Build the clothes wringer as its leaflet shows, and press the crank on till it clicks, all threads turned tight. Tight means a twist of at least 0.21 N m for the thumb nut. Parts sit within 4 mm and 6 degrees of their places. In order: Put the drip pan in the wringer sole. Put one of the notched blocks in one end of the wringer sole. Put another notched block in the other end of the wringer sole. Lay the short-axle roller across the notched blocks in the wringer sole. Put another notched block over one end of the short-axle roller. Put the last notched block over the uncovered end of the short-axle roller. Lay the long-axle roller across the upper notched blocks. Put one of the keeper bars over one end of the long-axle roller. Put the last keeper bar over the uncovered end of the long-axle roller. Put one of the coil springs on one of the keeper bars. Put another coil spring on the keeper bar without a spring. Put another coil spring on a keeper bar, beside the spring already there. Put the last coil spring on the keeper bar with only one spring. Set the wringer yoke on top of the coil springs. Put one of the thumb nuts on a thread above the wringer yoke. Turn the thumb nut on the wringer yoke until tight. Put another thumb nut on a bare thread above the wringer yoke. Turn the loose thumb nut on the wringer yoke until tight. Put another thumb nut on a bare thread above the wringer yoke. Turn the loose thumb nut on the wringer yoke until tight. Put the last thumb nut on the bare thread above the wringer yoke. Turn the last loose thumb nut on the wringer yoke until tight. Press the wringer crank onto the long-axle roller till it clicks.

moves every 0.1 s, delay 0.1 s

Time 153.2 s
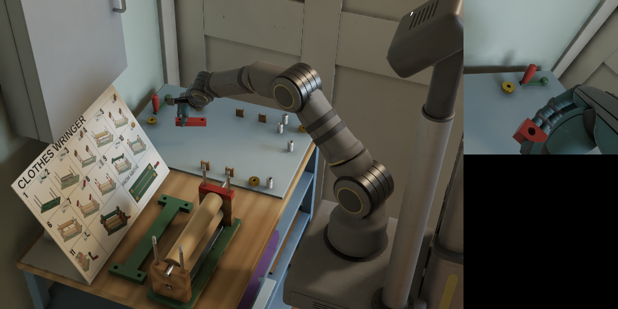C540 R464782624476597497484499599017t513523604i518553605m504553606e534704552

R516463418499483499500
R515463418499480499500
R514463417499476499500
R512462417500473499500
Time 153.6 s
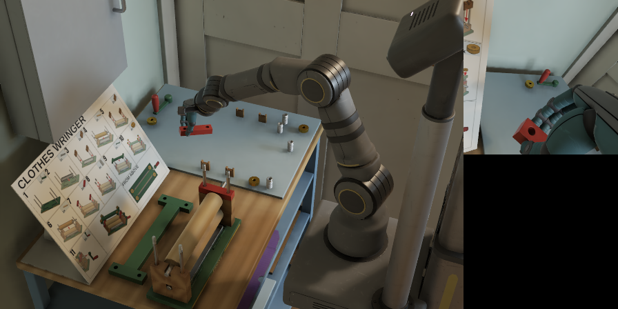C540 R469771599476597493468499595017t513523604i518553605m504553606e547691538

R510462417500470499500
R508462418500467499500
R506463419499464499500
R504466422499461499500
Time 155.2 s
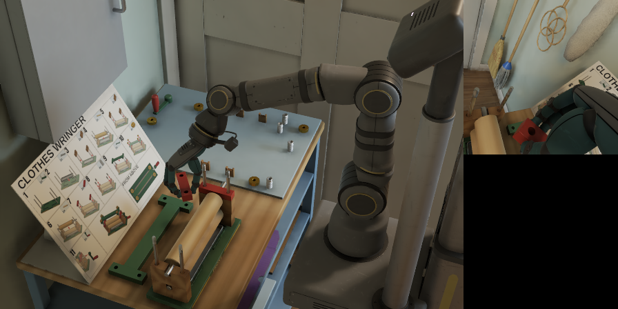C540 R473747515507597478405500470017t513523604i518553605m504553606e568684522

R493499456499459500500
R494501457499459500500
R494505460499460500500
R494509464499464500500
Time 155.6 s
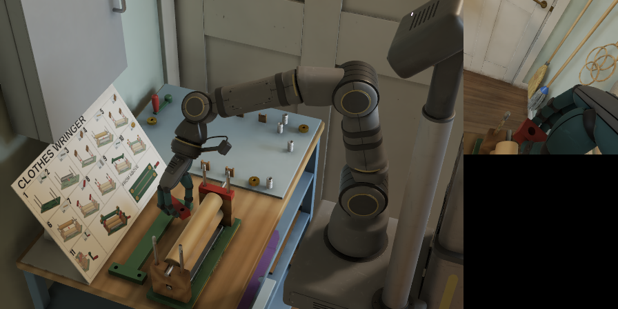C540 R471747502516597483427500432017t513523604i518553605m504553606e557686523

R495513470499470500500
R496514479499478500500
R498513486499485500500
R499509493
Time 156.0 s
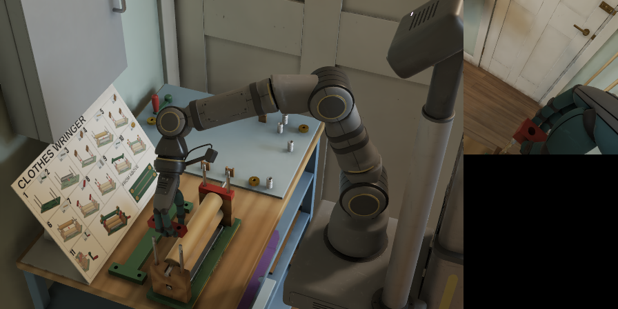C540 R469750492522597489454500411017t513523604i518553605m504553606e545689523

hold
Rt500512497m500493497
hold
hold
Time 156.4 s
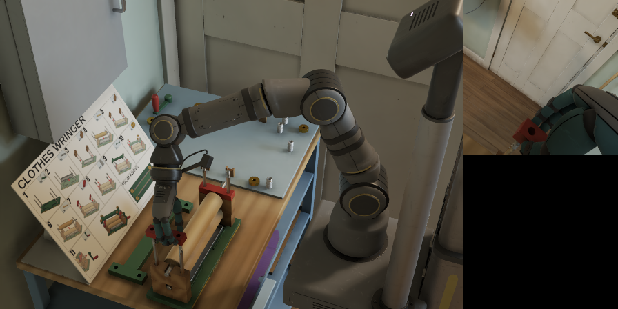C540 R469753490522597490461499408017t513523604i518553605m504553606e542690523

hold
hold
R500499502
hold
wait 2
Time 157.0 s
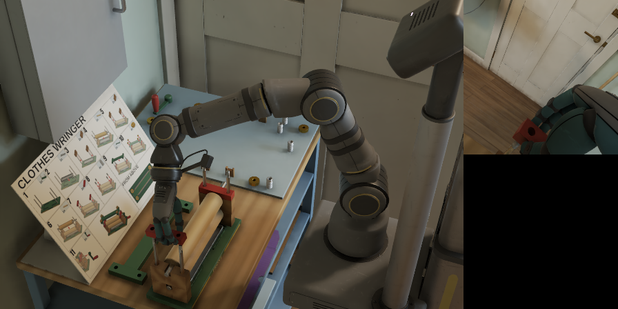C540 R469753490522597490461499408017t513523604i518553605m504553606e542690523

hold
R502503500501499506500
R503506499502498511500
R503508499502498512500
R502508499
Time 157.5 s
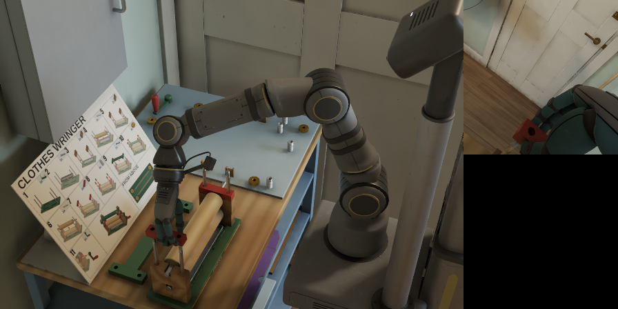C540 R469754490516598491462498408017t513523604i518553605m504553606e544690523

R501509500
R500510501
R500508501
hold
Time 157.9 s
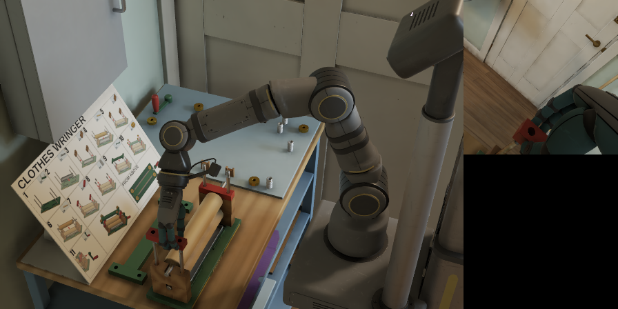C540 R470757490511599492463497407017t513523604i518553605m504553606e546689523

hold
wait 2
R500502501
R500505501
R500510501
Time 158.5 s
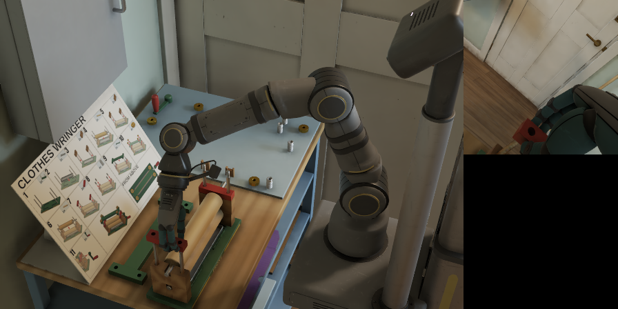C540 R470758490511599492463497407017t513523604i518553605m504553606e546689523

R500513500
R500511500
hold
hold
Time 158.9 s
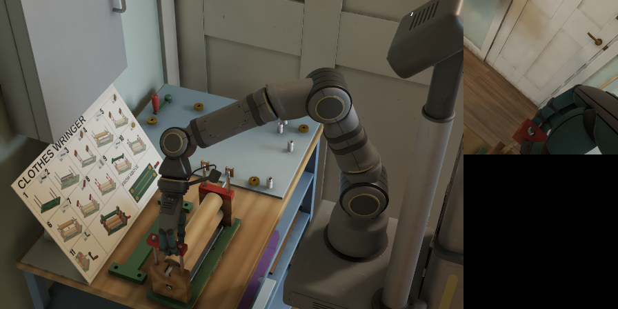C540 R470761489511599492463497407017t513523604i518553605m504553606e545689523

hold
hold
R500506501
R500513501
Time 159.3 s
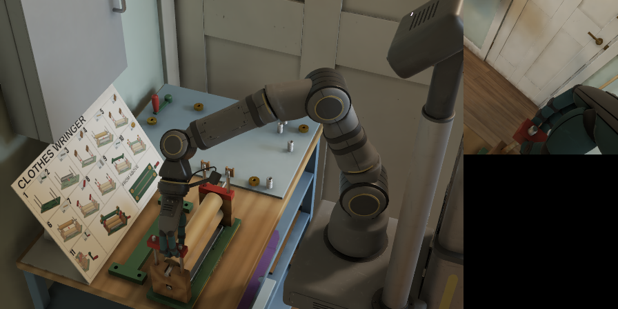C540 R470762489511599492463497407017t513523604i518553605m504553606e544689523

R500525501
R500534501500499500500
R500536501
R500534501
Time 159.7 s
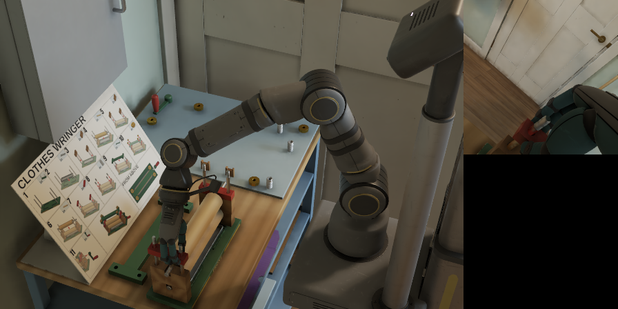C540 R470769489512599492463497407017t513523604i518553605m504553605e542690524

R500524501
R500515501
R500507501
R500503501
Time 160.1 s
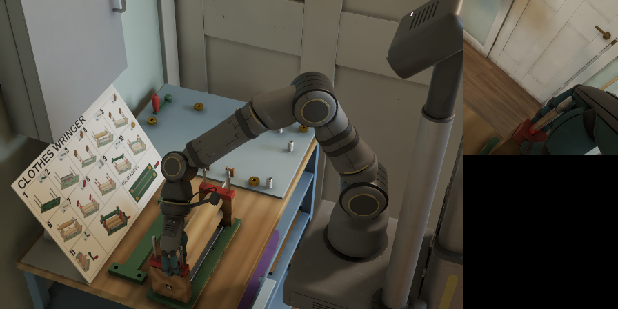C540 R470777490512599492463497407017t513523604i518553605m504553605e538692524

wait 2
Rt500510498i500495498m500495498
R500499501t500503499i500498499m500498499
R500496501t500499500i500501500m500501500
R500490501t500499500i500501500m500501500
R501479501t500499500i500502500m500502500
R501466501t500498500i500503500m500503500
